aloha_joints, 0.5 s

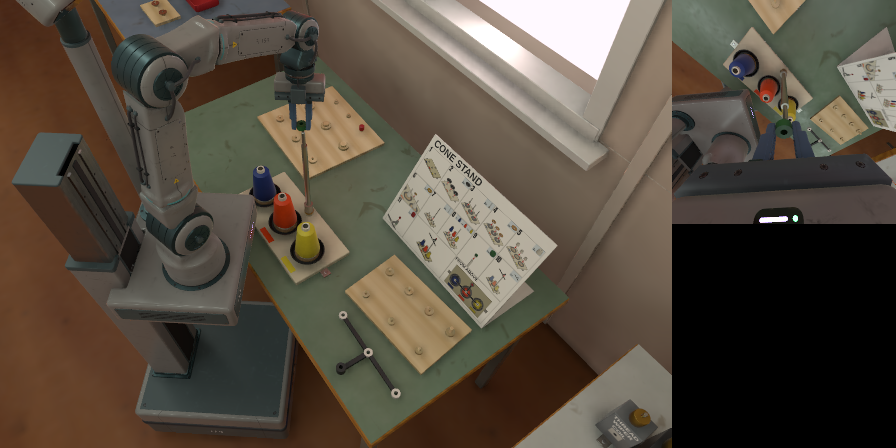R joints -53 3 -1 109 -8 78 143, 307 261 370, 0 -21 -98, 100 0 0, 23. Torso joints 495. Base. Camera 444 -636 1236, -4 58 -82, 100 6 0
[-0.917, 0.049, -0.025, 1.903, -0.132, 1.360, 2.501, 0.21, 0.495, 0.000, 0.000, 0.000]

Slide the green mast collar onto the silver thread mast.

[-0.912, 0.058, -0.028, 1.919, -0.134, 1.334, 2.496, 0.00, 0.495, 0.000, 0.000, 0.000]
